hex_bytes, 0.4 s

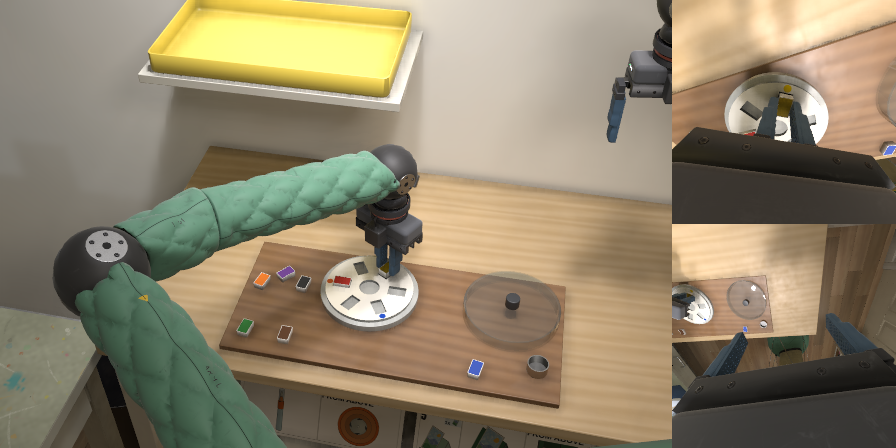R 437 710 966, 0 100 0, 100 0 -7, 110. L 66 1043 1046, 0 100 0, 73 0 -68, 18. Camera 1096, -2 67 74, 100 2 0

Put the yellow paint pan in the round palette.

8007FF8008008008000008007FF862800800800DB7
